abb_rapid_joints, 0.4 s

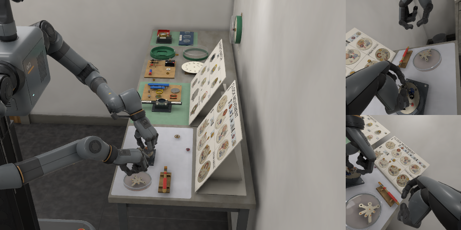R joints -4 57 -29 126 10 -39 43, 520 -212 113, 30 9 -95, 91 29 31, 3, tips 17 32 107, 25 60 109, 6 44 74, -13 40 66. L joints 26 29 -52 106 27 -62 22, 519 -9 49, -2 -1 -100, -75 66 1, 4, tips 17 -30 107, 25 -58 109, 6 -44 67, -13 -41 59. Torso joints 761. Base. Camera 684 -1330 1092, -3 84 -55, 100 5 1
T_ROB_R: MoveAbsJ [-4.3,57.4,-29.1,125.8,10.0,-39.3,43.4], vmax, fine, tool0;
T_ROB_R: g_MoveTo 3.0;
T_ROB_R: Set_thumb [17.3,32.4,107.5];
T_ROB_R: Set_index [25.1,60.1,108.8];
T_ROB_R: Set_middle [5.6,43.7,74.5];
T_ROB_R: Set_ring [-13.1,40.5,66.5];
T_ROB_L: MoveAbsJ [26.1,29.3,-52.0,105.9,26.6,-61.7,22.2], vmax, fine, tool0;
T_ROB_L: g_MoveTo 4.4;
T_ROB_L: Set_thumb [16.7,-30.3,107.3];
T_ROB_L: Set_index [25.0,-58.4,108.7];
T_ROB_L: Set_middle [5.6,-43.9,67.4];
T_ROB_L: Set_ring [-13.4,-41.5,59.1];
Set_torso [761.4];
Set_base [0.0,0.0,0.0];

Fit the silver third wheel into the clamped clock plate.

T_ROB_R: g_MoveTo 3.2;
T_ROB_R: Set_thumb [17.2,31.7,107.5];
T_ROB_R: Set_index [24.7,59.6,108.7];
T_ROB_R: Set_middle [5.6,43.8,74.3];
T_ROB_R: Set_ring [-13.3,40.3,66.0];
T_ROB_L: MoveAbsJ [26.1,29.0,-52.2,105.0,26.5,-61.0,22.0], vmax, fine, tool0;
T_ROB_L: g_MoveTo 0.0;
T_ROB_L: Set_thumb [17.3,-33.5,106.1];
T_ROB_L: Set_index [25.0,-55.5,107.4];
T_ROB_L: Set_middle [5.6,-43.9,68.2];
T_ROB_L: Set_ring [-13.3,-41.5,59.0];
